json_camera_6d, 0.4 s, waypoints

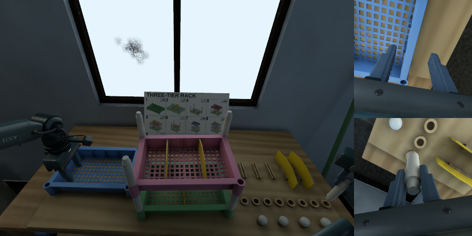R 537 214 548, 0 80 60, -68 -44 59, 22. L -360 186 596, 0 80 60, -3 60 -80, 50. Base. Head -22 37. Camera 665, 0 -80 -60
{"right": {"position": [0.537, 0.214, 0.548], "rotation": [-0.738, 0.404, -0.541, -0.675, -0.443, 0.590], "gripper": 0.022}, "left": {"position": [-0.360, 0.186, 0.596], "rotation": [1.000, 0.022, -0.021, -0.030, 0.599, -0.800], "gripper": 0.050}, "base": [0.000, 0.000, 0.000], "head": [-0.376, 0.640]}

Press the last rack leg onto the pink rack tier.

{"right": {"position": [0.408, 0.175, 0.479], "rotation": [-0.736, 0.403, -0.544, -0.677, -0.442, 0.588], "gripper": 0.000}, "left": {"position": [-0.360, 0.187, 0.596], "rotation": [1.000, 0.022, -0.021, -0.030, 0.599, -0.800], "gripper": 0.050}, "base": [0.000, 0.000, 0.000], "head": [-0.376, 0.640]}
